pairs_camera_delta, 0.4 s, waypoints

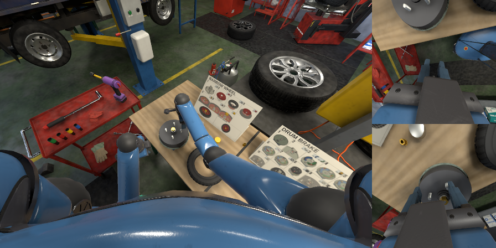R -23 -13 870, -1 47 88, 24 86 -45, 69. L -209 136 710, 2 30 95, 33 90 -29, 23. Base. Camera 892, 0 -53 -85

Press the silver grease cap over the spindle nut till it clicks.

R: position x=+40 y=-13 z=+24 rotation rx=+3.2 ry=-10.8 rz=-21.7 | L: position x=+0 y=+0 z=+0 | base forward=+0 left=+0 turn_left=+0.0
